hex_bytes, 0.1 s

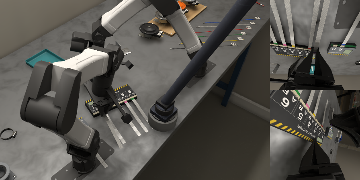R -86 766 730, -8 59 -80, -4 -81 -59, 0. L -73 748 624, -18 96 24, -85 -3 -53, 10. Camera 795, 3 71 70, 100 -4 0

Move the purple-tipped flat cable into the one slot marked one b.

800800800800800800FEF7FE7FE8788087EB7F3E94
